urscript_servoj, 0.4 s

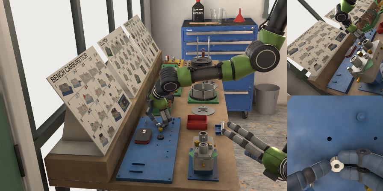R joints 3 13 71 -32 -57 -125, 585 -298 0, 0 0 -100, -69 73 0, 8, tips 0 -13 129, 12 12 131, -12 12 131. L joints 31 -19 101 59 -108 -63, 380 136 163, 56 -83 6, -51 -40 -76, 126, tips 0 75 145, 12 -74 147, -12 -74 147. Torso joints 776. Base. Camera 622 869 608, 1 -93 -37, -100 1 -6
servoj([0.0573, 0.2239, 1.2377, -0.5537, -0.9904, -2.1881]) # right
rq_move(238) # right
set_thumb([0.000, -0.013, 0.129]) # right
set_index([0.012, 0.012, 0.131]) # right
set_middle([-0.012, 0.012, 0.131]) # right
servoj([0.5474, -0.3347, 1.7646, 1.0238, -1.8862, -1.1063]) # left
rq_move(0) # left
set_thumb([0.000, 0.075, 0.145]) # left
set_index([0.012, -0.074, 0.147]) # left
set_middle([-0.012, -0.074, 0.147]) # left
set_torso([0.776])
set_base([0.000, 0.000, 0.0000])

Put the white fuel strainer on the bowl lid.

servoj([0.0567, 0.2147, 1.2930, -0.5386, -1.0299, -2.2158]) # right
rq_move(245) # right
set_thumb([0.000, -0.012, 0.128]) # right
set_index([0.012, 0.010, 0.130]) # right
set_middle([-0.012, 0.011, 0.130]) # right
set_base([0.000, 0.000, -0.0002])
